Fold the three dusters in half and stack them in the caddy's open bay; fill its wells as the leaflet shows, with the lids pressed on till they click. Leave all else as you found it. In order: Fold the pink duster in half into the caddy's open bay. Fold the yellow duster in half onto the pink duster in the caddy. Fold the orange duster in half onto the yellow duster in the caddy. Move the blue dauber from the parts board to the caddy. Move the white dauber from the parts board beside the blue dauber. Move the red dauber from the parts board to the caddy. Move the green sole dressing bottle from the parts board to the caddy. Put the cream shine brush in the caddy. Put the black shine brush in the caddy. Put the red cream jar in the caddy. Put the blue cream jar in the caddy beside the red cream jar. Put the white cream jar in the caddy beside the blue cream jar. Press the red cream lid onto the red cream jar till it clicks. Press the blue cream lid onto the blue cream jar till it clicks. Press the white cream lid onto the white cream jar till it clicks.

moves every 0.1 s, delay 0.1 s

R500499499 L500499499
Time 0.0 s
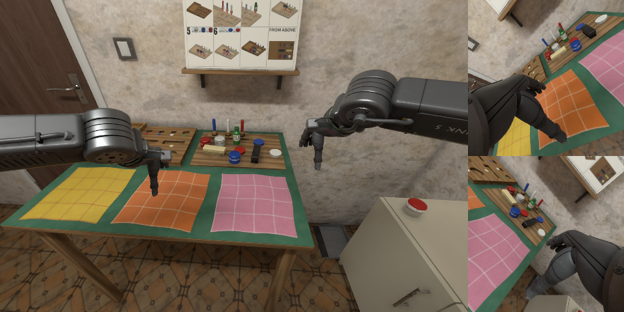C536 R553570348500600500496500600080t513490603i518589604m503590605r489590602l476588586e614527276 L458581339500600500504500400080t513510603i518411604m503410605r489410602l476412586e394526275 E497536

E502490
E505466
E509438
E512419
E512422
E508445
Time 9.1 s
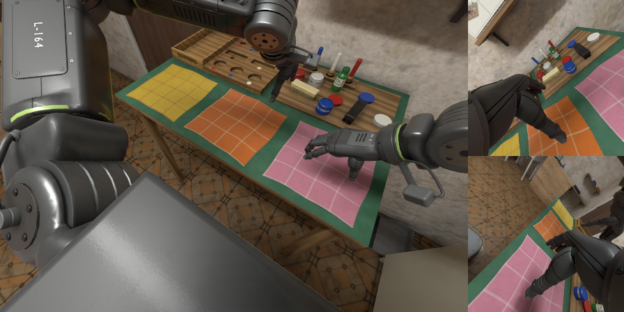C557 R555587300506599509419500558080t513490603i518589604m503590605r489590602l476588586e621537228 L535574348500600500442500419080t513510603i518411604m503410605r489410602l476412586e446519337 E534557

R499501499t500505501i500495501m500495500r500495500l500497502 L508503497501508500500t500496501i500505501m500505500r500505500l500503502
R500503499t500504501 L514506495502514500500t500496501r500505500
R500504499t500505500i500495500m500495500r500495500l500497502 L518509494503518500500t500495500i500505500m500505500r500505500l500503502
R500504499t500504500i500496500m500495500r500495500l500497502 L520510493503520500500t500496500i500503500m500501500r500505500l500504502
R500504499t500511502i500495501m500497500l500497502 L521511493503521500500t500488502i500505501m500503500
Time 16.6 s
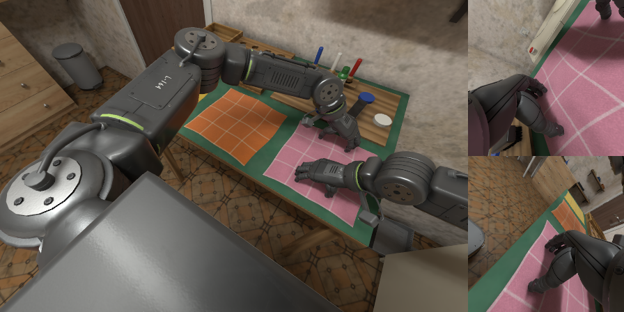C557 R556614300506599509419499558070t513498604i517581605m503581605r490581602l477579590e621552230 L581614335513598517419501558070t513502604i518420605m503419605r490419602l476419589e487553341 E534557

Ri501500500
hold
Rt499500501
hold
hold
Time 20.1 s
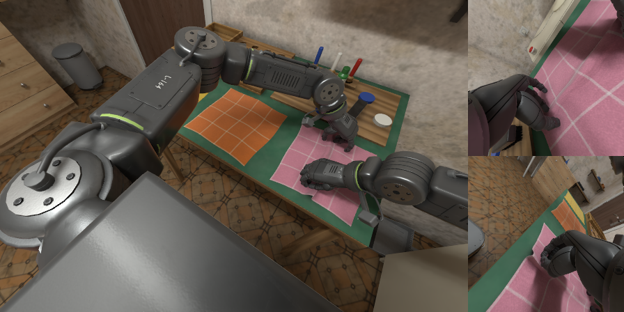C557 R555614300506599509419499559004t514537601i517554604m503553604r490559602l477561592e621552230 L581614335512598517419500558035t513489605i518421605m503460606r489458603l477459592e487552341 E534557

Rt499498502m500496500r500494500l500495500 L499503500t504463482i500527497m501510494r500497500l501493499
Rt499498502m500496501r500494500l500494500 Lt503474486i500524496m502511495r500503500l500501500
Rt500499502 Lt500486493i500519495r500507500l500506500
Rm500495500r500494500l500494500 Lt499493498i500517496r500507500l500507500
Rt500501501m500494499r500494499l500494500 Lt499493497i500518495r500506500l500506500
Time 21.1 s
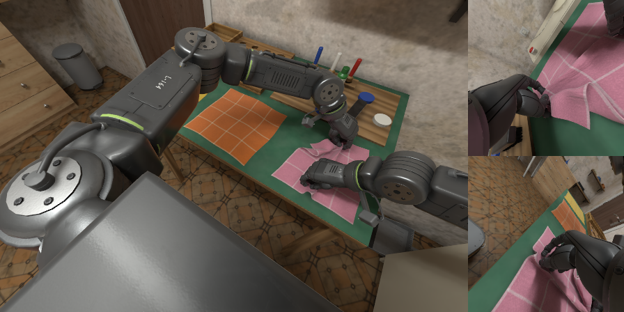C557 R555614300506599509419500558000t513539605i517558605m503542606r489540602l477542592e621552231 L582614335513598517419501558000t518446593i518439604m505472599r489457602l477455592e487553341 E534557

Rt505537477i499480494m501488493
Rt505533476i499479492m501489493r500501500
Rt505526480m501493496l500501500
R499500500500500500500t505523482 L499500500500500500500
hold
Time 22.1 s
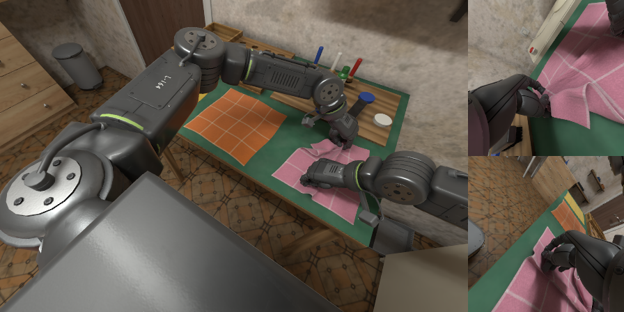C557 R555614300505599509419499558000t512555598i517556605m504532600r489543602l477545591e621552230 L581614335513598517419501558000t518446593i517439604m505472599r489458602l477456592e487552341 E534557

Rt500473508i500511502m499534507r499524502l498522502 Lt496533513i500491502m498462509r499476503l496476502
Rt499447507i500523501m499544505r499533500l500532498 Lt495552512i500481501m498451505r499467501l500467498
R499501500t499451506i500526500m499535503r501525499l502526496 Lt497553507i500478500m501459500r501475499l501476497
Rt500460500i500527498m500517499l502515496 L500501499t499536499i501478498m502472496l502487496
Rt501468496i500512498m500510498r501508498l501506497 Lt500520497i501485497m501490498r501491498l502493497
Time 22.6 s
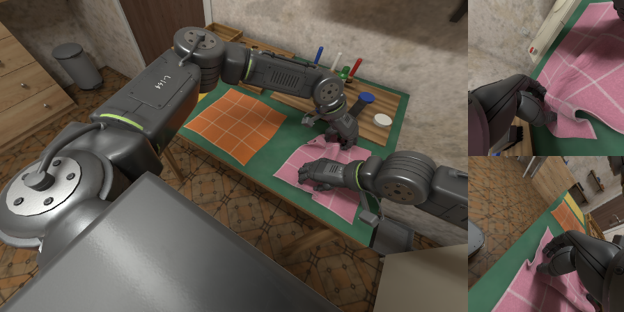C557 R555614300505599509419499558037t512522606i518574606m503571607r488574604l475575592e621552230 L581614335513598517419501558049t513488606i517426606m503427606r488428604l475426592e487552341 E534557

R501501498t502473495i500501500 Lt500511497i500497499m500499500l502495498
Rt502479495i500496501r500503499 Lt500506499i500503501r500496499l501495498
Rt501491497 Lt500497501i500506502
R499500499t500505501i500497500 Lt500494502i500504501
R499501500t499510503 L499500500
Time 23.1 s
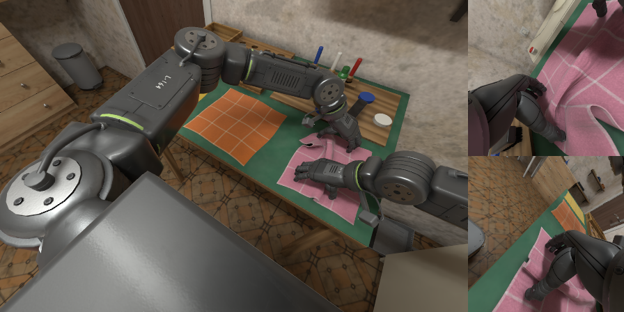C557 R555614299506599509419499558080t513487601i517582605m503581605r489581602l477579590e621552230 L581614335513598517419501558076t513507603i518418605m504419605r489419602l477419589e487552340 E534557

Rt499509503 L499501500i500502500
R500501500 Lt500498500
hold
Rt500503500 Lt500497500
R499501500 Li500503500
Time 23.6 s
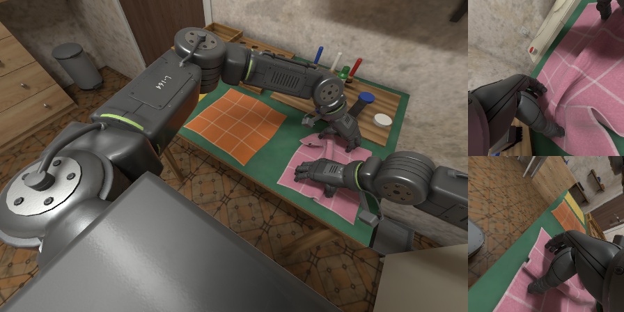C557 R555614300505599509419499558072t512496604i518581605m503581605r489581602l477579590e621552230 L582614335513598517419501558072t513504604i518418605m504419605r489419602l477419589e487553341 E534557

Li500503501
Rt500503501i500499501
Lt500497501
hold
R499501500499500498500 L499501500499500499500
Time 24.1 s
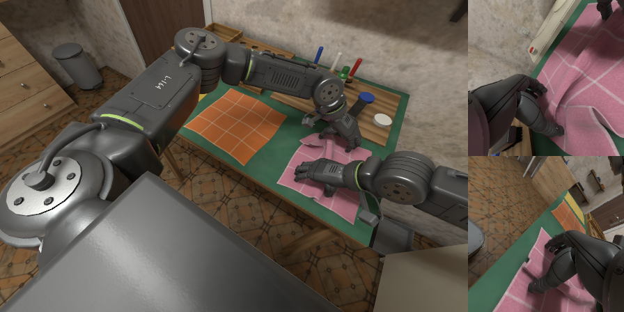C557 R555614300505599509419499558070t512498605i518580606m503581605r489581602l477579590e621552230 L582614335513598517419501558070t513502604i518419606m504419605r489419602l477419589e487553341 E534557

R499500500497500496500t501502500 L499500500498500497500
R499500500496500494500t501502500 L499500501497500496500
R499499500495500493500t501500500 L498499501496500495500t500498500
R499500500496500494500t500499500 L499500501497500495500i500499499
Rt500498500i500499500 L499500500
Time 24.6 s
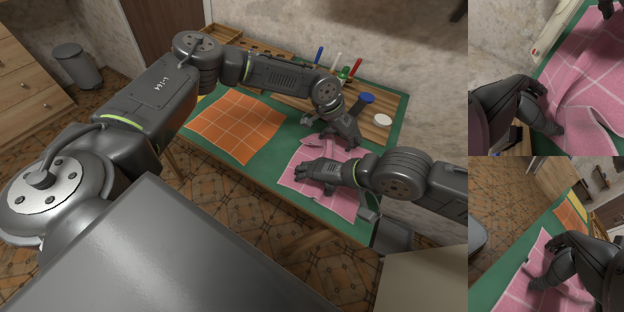C557 R555613300511599505419506558069t513499605i518581606m503581605r489581602l477579590e620550234 L582614335517598513419506558068t513501605i518421606m504419605r489419602l477418589e485555341 E534557

Lt500499500
Li500499500
hold
hold
hold
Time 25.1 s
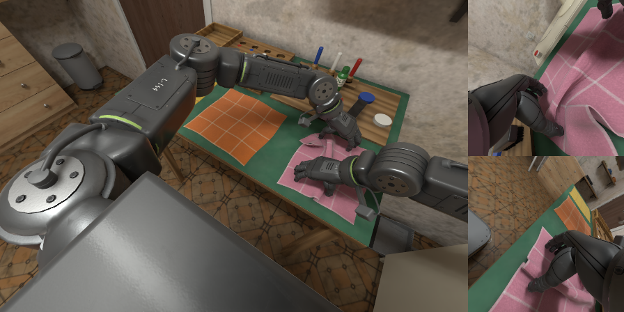C557 R555613300513599504419508558071t513498605i517581605m503581605r489581602l477579590e620550234 L582614335519597513419508558070t512502604i518419605m504419605r489419602l477418589e484555341 E534557

R498501501 L498501502499500500500
R496501503i501498500 L497501504
R493501505 L496501506
R490502507 L494501508
R489502507i500502500 L493501509t499502500
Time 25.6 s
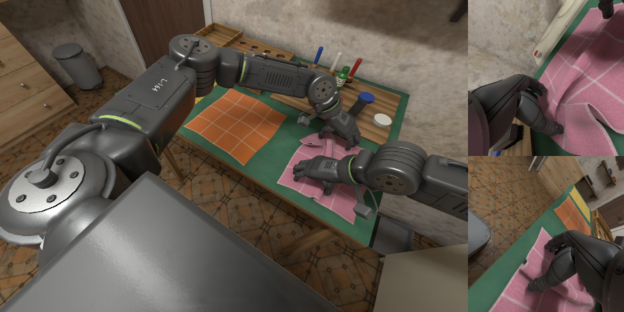C557 R554613301513599504419508558068t513498605i518576606m503581605r489581602l477579590e618550237 L581613336518598512419508558067t514499605i518420605m504419605r489419602l477418589e483556342 E534557

R488502508i500506499 L493501510t498504500
R487502508i500510499 L493501510t498506499
R487502509499501499500i501513499 L493501509t498507499
R487502508i501515498 L492501509t498507499
R488502508i501516498 L492501509t498507499
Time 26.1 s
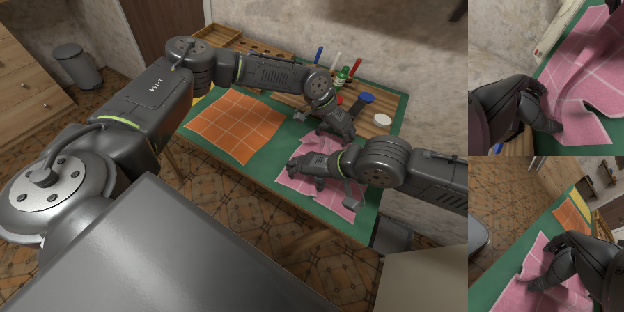C557 R550613304513599503419509558066t513498605i517572606m503581605r489581602l477580590e616550241 L579613339518598512419508558066t513498605i518420605m504419605r489419602l477418589e481556342 E534557

R489502506500500499500i501516497 L493501508499501499500t499507499
R491502505i501515497 L495501506
hold
Ri501508498 Lt500505499
L498501501
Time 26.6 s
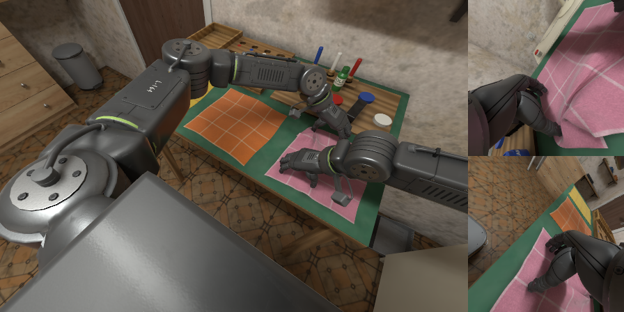C557 R546613306513599503419509558073t513498605i518586604m503581605r489581602l477580590e614550245 L577613342519598511420509559070t512502605i518420605m504419605r489419602l477418589e480558342 E534557

Ri500502500
Ri500499501
Ri500498501m501500501 Lt501505499
R499498500i500497501 L499498500
R499493500i500496501 L499492500500499500500
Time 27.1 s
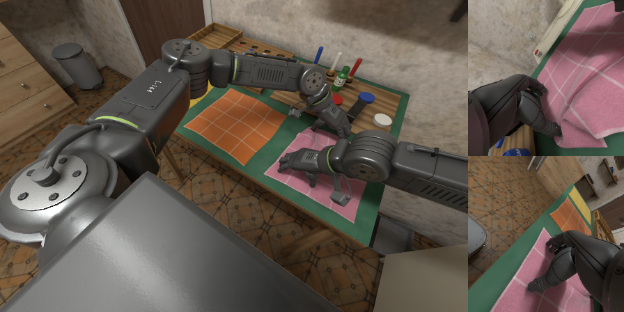C557 R546613306513599503419509558074t513498605i518587604m503581605r489581602l477580590e614550245 L577613342519598511420509559070t512502605i518420605m504419605r489419602l477418589e479558342 E534557

R500488500i500494501 L499487500501499500500t501504499
R500484499 L499483499t501499500
R500486498i500497500m499500500 L499486499t500496500
R499491499
hold
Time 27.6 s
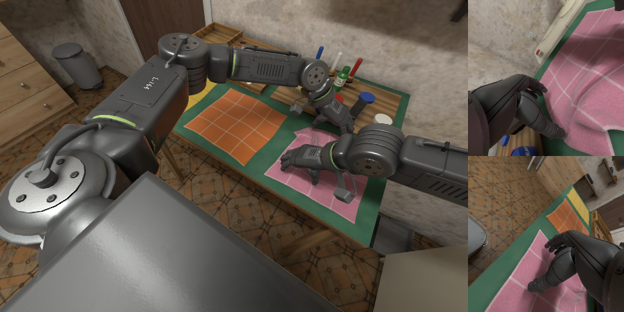C557 R546609306514599503419509558071t513498605i518581605m504581606r489581602l477580590e615548244 L577609342519597512419509558073t513505604i518420605m504419605r489419602l477418589e479555342 E534557

hold
hold
hold
hold
R502500497501500501500t500502500i500496500m500497500r500497500l500497501 L500499497t500494500i500504500m500504500r500504500l500503501
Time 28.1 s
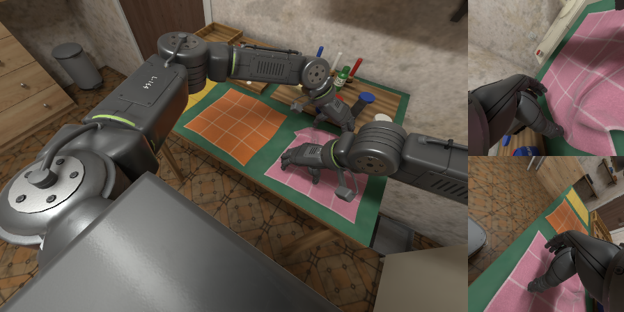C557 R546608306514599503419510558070t513498605i518581605m503581606r489581602l477580590e614547244 L577608342519597512419509558070t513502604i518420605m504419605r489419602l477418589e479555342 E534557

R505500496501500502500t500508500i500490500m500492500r500491500l500491502 L500499495t500488500i500509500m500510500r500509500l500508503
R508499494502500503500t500511500i500487500m500489500r500488500l500488502 L501498492501500500500t500486500i500512500m500513500r500512500l500510502
R510499493502500503500t500510499i500487500m500489499r500488500l500489500 L501498490501500501500t500486500i500512500m500512500r500512500l500509501
R511499492503500503500t500510499i500495500m500489499r500490500 L501498489t500495500i500507500r500510500
R512499492503500503500t500509500i500495500m500495500r500495500l500500499 L502499489501500501500t500496500i500505500m500505500r500505500l500505500
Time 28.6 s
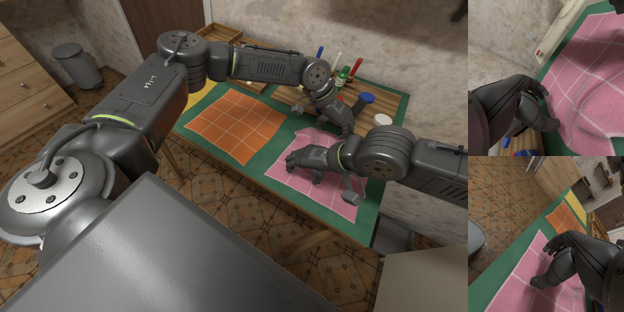C557 R549608304511599505419506559046t513509604i518567605m503569605r489568602l477565592e617549239 L577608340518597513419508558042t513487604i518433605m504433605r489432602l477430592e479554342 E534557

R512499492503500504500t500504500i500497500m500495500r500496500l500500499 L502499490501500501500i500502500m499500500r500503500l500505500
R512499492503500504500t500503500l499500500 L502498489501500501500t501484498i500508499m500503500
R512499492502500504500t500507499i500496499m500497499l500499500 L501498489501500501500t500498500i500502500
R511500492502499504500t499501500i500499500m500499500 L501499489501500501500t501489498i500507499m500505499r500501500
R509503494t500506500i500496500m500498500 L501503492t499506501i500498500m500501500
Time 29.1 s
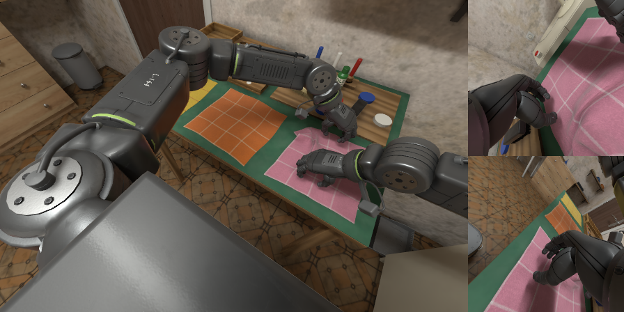C557 R553608302506599509419499559034t513516604i518563605m503563605r489563602l476565592e620550232 L578608336517598514419506558027t513478603i518440605m503437605r489436602l477435592e480552342 E534557

R505507496501500502500t500498501i500501501m500501501 L500506495e504500499
R502510498 L500510497500500501500
R500512499i500502500m500501500 L499511499
R499511499 L499511499
R499508499 L499508500
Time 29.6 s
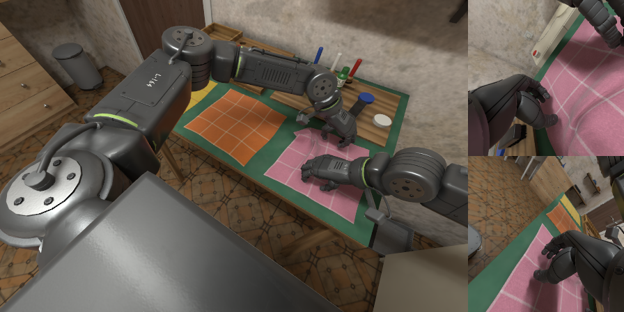C557 R556611300503599510419496558033t513517605i518562606m503563606r489563602l477565592e621553228 L578611334516598514419505558033t512483604i518438605m503438605r489437602l477435592e481553342 E534557

R499505499
hold
L500500499
hold
hold
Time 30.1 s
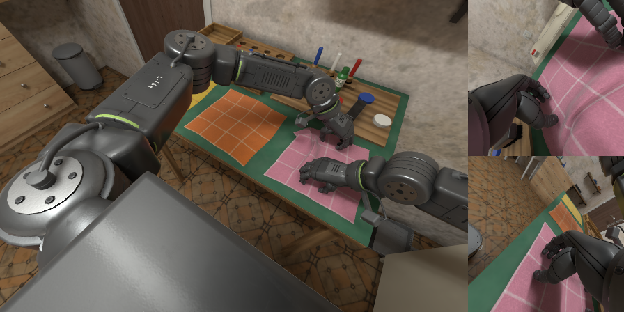C557 R556614300503599510419496558033t513516605i518562605m503563605r489563602l477565592e621554228 L578613334516598514419504558033t512483604i518438605m503438605r489437602l477435592e482554342 E534557

hold
hold
R499500500 L499500499
R499501500 L499501499
R499502500 L499502500
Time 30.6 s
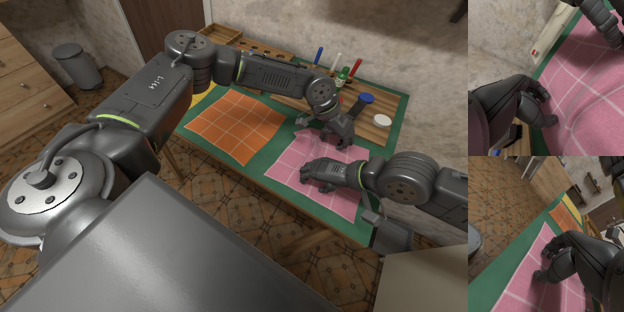C557 R556614300503599510419496558033t513516605i518562605m503563605r489563602l477565592e621554228 L578613334516598514419504558033t512483604i518438605m503438605r489437602l477435592e482554342 E534557

R500502499 L499502500
R500502499 L500502500
R500502499
L500502499
L500502500
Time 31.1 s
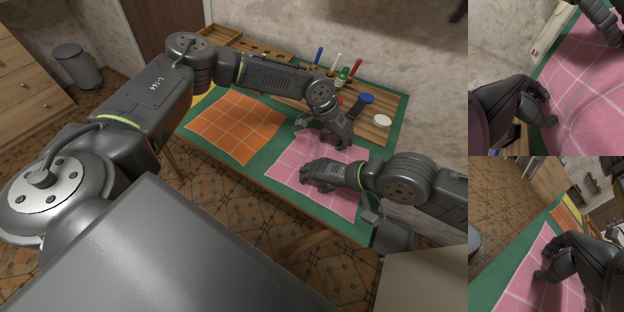C557 R556614300503599510419496558033t513517605i518562605m503563605r489563602l477565592e621555229 L578615334516598514419504558033t512484604i518438605m503438605r489437602l477435592e482555342 E534557

Rt500499500
R500501500 L500502500t501500500
hold
Rt500498500
hold
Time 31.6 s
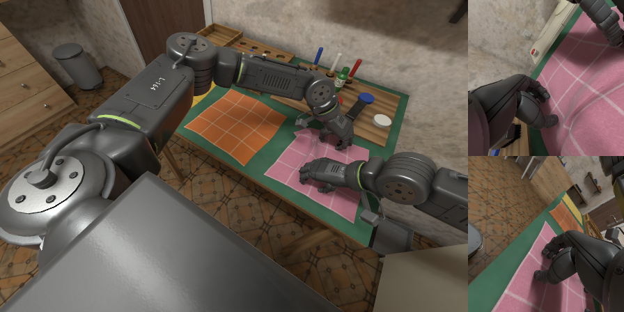C557 R556614301503599510419497558033t512517605i518562605m503563605r489563602l477565592e621555229 L579615335516598515419504558033t512484604i518438605m503438605r489437602l477435592e483555342 E534557

hold
Rt500498500 Lt500501501
hold
hold
R500501500
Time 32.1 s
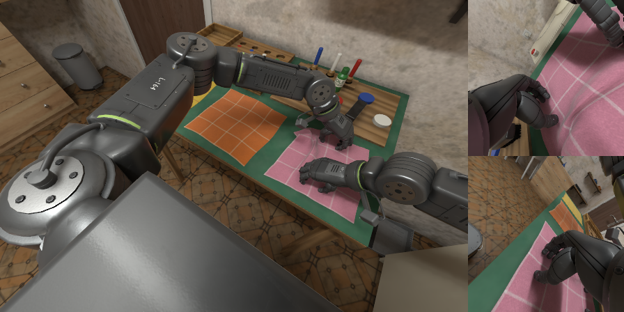C557 R556614301503599510419496558033t512516604i518562605m503563605r489563602l477565592e621555229 L579614335515598515419504558033t513484605i518438605m503438605r489437602l477435592e483555342 E534557

R499502500500500498500 L499502499501501501500
hold
Rt500498500
hold
hold
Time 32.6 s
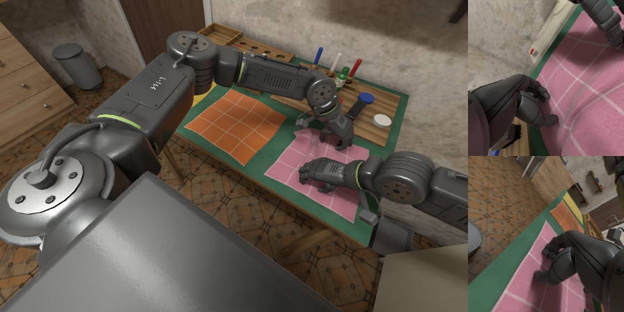C557 R556615301505599510419498559034t513516604i518562605m503563605r489563602l477565592e621555230 L579615335515598516419503559033t512484605i518438605m503438605r489437602l477435592e483554342 E534557

L500502500t501501500
hold
hold
Lt500501500
Rt501498501
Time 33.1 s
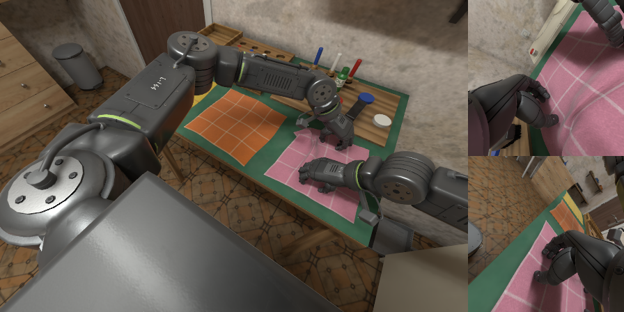C557 R556615301505599510419498558034t512516604i518562605m503563605r489563602l477565592e621555230 L579615335515598516419503559033t513484605i518438605m503438605r489437602l477435592e483554342 E534557

hold
Rt500501500i500498500m500497500r500497500l500497500 Lt500498500i500501501m500502501r500503500l500504500
Rt500507500i500492500m500492500r500491500l500491500 Lt500492500i500507501m500508501r500508500l500509500
Rt500510500i500491500m500491500r500491500l500491500 Lt500488500i500511500m500511500r500512500l500511500
Rt501517496i500492498m500497499r500496500l500496500 Lt500491498i500505499m500502499r500505500l500505500
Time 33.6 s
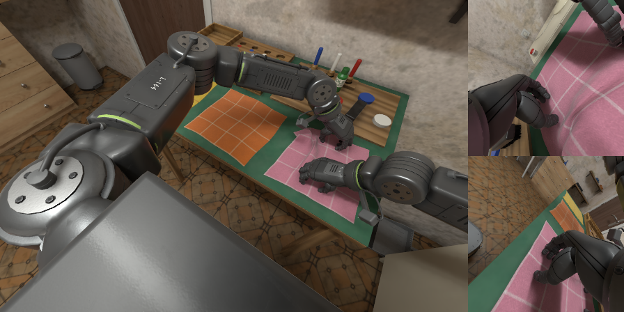C557 R556614301505599510419498558029t512517605i518561606m503558605r489558602l477559592e621555230 L579615335515598516419503559029t513482605i518439606m503442606r489442602l476441592e483554342 E534557

Rt503531488i499481494m501493497r500496500l500497500 Lt502476491i500516495m500506497r500505500l500505500
R501502499t505537479i499474490m501490495r500496500l500496500 Lt504465482i499525491m500510496r500504500l500504500
Rt504528484i499480493m500490497 Lt505466481i499525491m500512496
Rt499482508i500506503m499503503r500498500l500498500 Lt503480488i499515494r500503500
Rt499483508i500502503m500503504 Lt503485491m500505499r500503500l501503500
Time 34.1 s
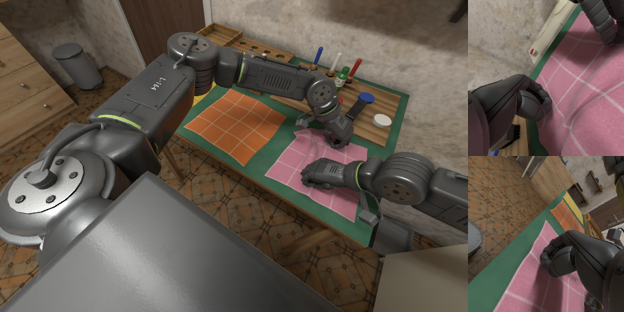C557 R556615300505599510419498558000t514545596i518549603m504547601r489551602l477553592e621555229 L579615334515598515419503559000t513455597i517452603m503453602r489450602l476448592e483555341 E534557

Rt500489505i500503501m500504502r500498500l500498500 Lt499517507i501498502m500495503r500499500l500498500
Rt502515494i500494498m500495498r500496500l500496500 Lt501504503i502502500m500498502r500502500l500502500
Rt504532482i499486493m500490495 Lt502491496i501509497m501502500r500503500l500503500
Rt505533480i499484493m501489496 L499500499t504475486i500515494m501508497
Rt505524484m501493497 Lt504477486i500514494
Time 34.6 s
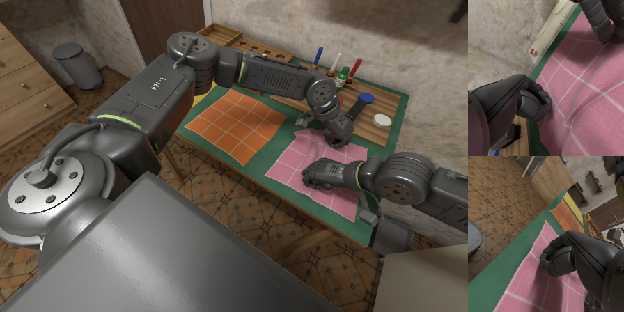C557 R556615300505599510419498558000t513542600i517548603m503547603r489548602l476550592e621555229 L579615335515598515419503559000t513460600i517452604m503453604r489452602l476450592e483555342 E534557

Rt500483506i502502502m500505503r500504500l500504500 Lt500515506i501497502m500495502r500495500l500495500
Ri504502502 Lt500517506
R499499500i504502502 L499500499t499516505i499496502
R499496499i504503501 L499496499
R499491499i503503501m500501500 L500491499i499495501
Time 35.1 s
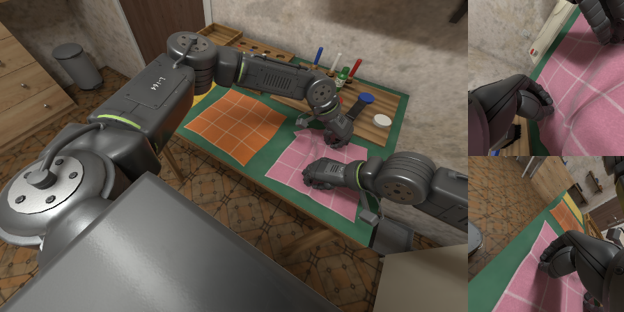C557 R556614301505599510419498559007t512530604i517549605m503550605r489551602l476553592e621554229 L579615335515598515419503559006t513470604i518452605m504450605r489449602l477447592e483554342 E534557

R499487499499500500500 L500486499500500501500i500495501
R498486499i499500500 L499485499i500500499
R498490499 L499489499
R499494499i498499499 Li500502499
hold
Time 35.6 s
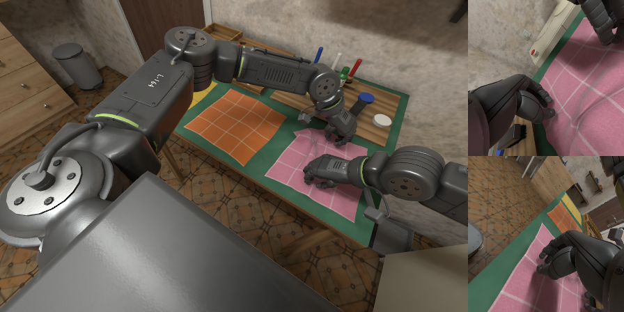C557 R556610300505599509419498559010t512528604i518552606m503551605r489551602l476553592e621552229 L578610334514598515419502559010t512472604i518448605m504450605r489449602l477447592e482552342 E534557

hold
hold
Rt500496500i500504500m500504500r500504500l500504500 L497499499t500504500i500497500m500496500r500497500l500497500
Rt500491500i500509500m500510500r500509500l500509500 L494499499500499499500t500510500i500491500m500491500r500491500l500491500
R499499499t500486500i500514500m500514500r500511500l500511500 L490498500t500515500i500486500m500486500r500488500l500488500
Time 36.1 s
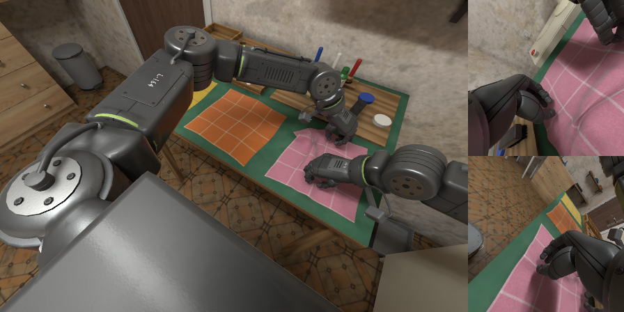C557 R556610300505599509419498559011t512527604i517551605m503551605r489552602l476554592e621552229 L578610334514598515419502559011t512472604i518449605m504449605r489448602l477447592e482552342 E534557

Rt500483500i500517500m500517500r500514500l499517500 L488498500499499498500t500517500i500483500m500483500r500485500l500483500
R498498499t500481500i500518500m500517500r500517500l500516499 L486497500499500498500t500518500i500482500m500483500r500482500l500485500
Rm500513500l501511499 L486497500499500498500t500513500m500487500l501489499
R498498499t500492500r500509500 L486497500499500498500
R499498499 L486498499498500498500l500497499
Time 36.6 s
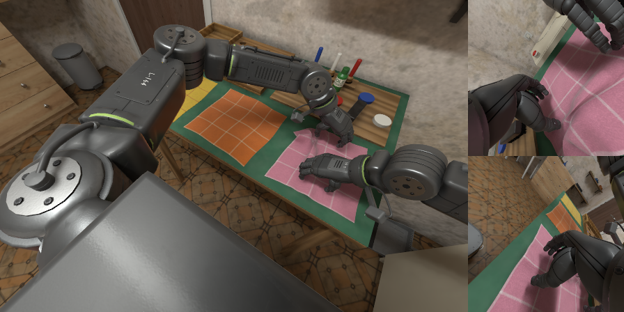C557 R556609300505599509419498559059t512503605i517575605m503575605r489574603l476576591e621552229 L573609335516598514419505558058t512496605i518425605m504425606r489425603l477424591e475552343 E534557

R499498499l500501500 L486498499
L486498500499500498500
R499502499l500502499 L489500500
R499505499 L492504500499500499500
R499509499 L496508499e500502500
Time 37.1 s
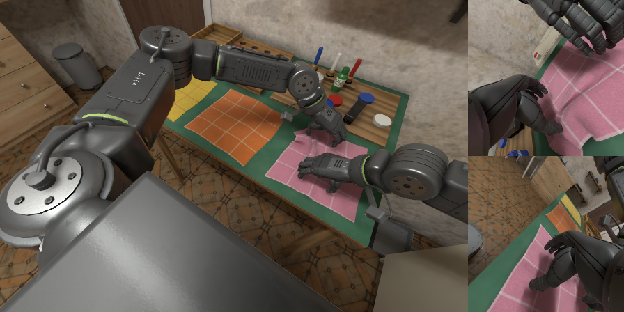C557 R555609300505599509419498558062t512502605i517576605m503577605r489576603l477577591e621552229 L568609335519597513419508558061t512498605i518424605m504424605r489424602l476422591e470553344 E534557

R500511500 L498511499e503503500
R500510500 L499510499e503504499
R500508499 L499508499
R499504499
L499503499
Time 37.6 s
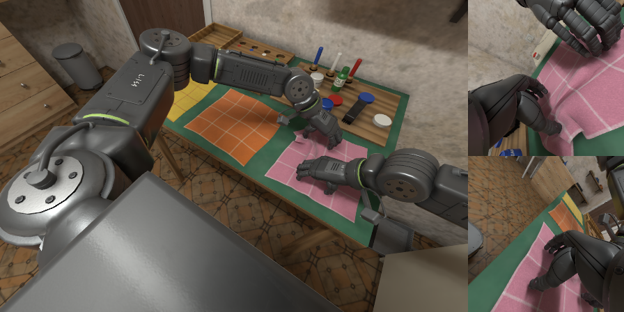C557 R555614300505599509419498559062t512502605i517576605m503577605r489576603l477575591e621555229 L568614335519598512419509558061t512498605i518424605m504424605r489424602l476422591e470555344 E534557

hold
hold
hold
hold
hold
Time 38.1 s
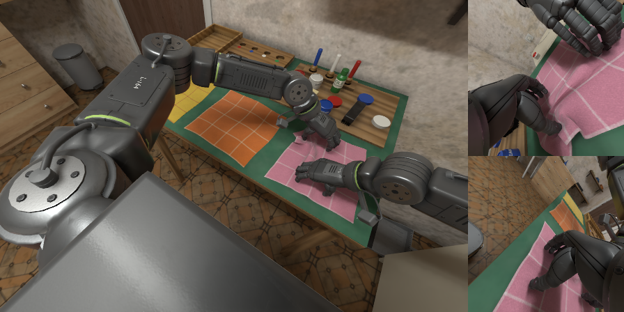C557 R555615300505599509419498559062t512502605i517576605m503577605r489576603l477575591e621555229 L568614335519597512419509558061t512498605i518424605m504424605r489424602l476422591e470556344 E534557

R500500499 L500500499
R500501499 L500501500
R500502499
R499502500 L500501499
R499502500 L500501499
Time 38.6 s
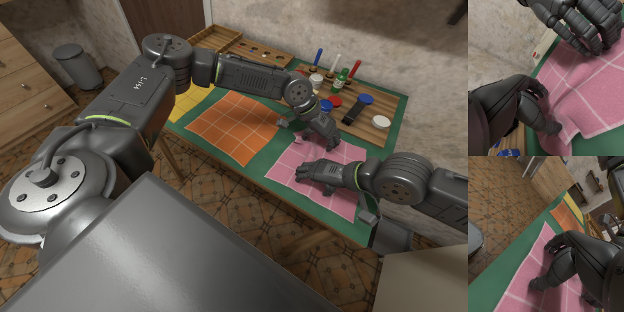C557 R556616300505599509419498559062t512502605i517576605m503577605r489576603l477575591e621555229 L568615335519597512419509558061t512498605i518424605m504424605r489424602l476422591e470556344 E534557

L500502499
R499502499
L500501499
R500501499 L500502500
Rt501501500
